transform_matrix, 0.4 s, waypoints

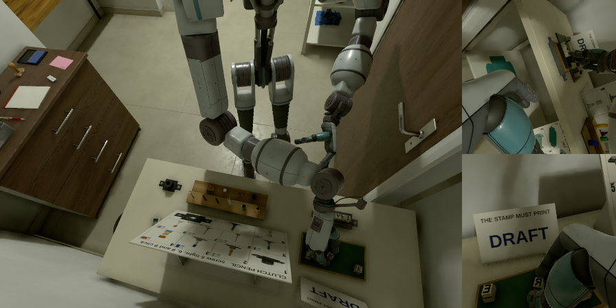R 693 102 31, 46 36 -81, 62 -78 1, 13, tips 22 35 153, 23 81 155, 9 55 93. L 327 121 14, 36 -92 -15, -79 -38 47, 119, tips 21 14 152, 30 -130 154, 6 -130 154. Base. Camera 725 -146 890, -46 -4 -89, 10 99 -10
right matrix: 0.633 0.624 0.459 0.693 0.510 -0.782 0.358 0.102 0.582 0.007 -0.813 0.031; gripper: 0.013; thumb: 0.022 0.035 0.153; index: 0.023 0.081 0.155; middle: 0.009 0.055 0.093
left matrix: 0.493 -0.793 0.358 0.327 0.054 -0.382 -0.922 0.121 0.868 0.474 -0.146 0.014; gripper: 0.119; thumb: 0.021 0.014 0.152; index: 0.030 -0.130 0.154; middle: 0.006 -0.130 0.154
base: 0.000 0.000 0.000

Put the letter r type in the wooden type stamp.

right matrix: 0.633 0.623 0.459 0.693 0.510 -0.782 0.358 0.101 0.582 0.007 -0.813 0.032; gripper: 0.004; thumb: 0.021 0.040 0.153; index: 0.024 0.074 0.155; middle: 0.009 0.054 0.092
left thumb: 0.021 0.013 0.152
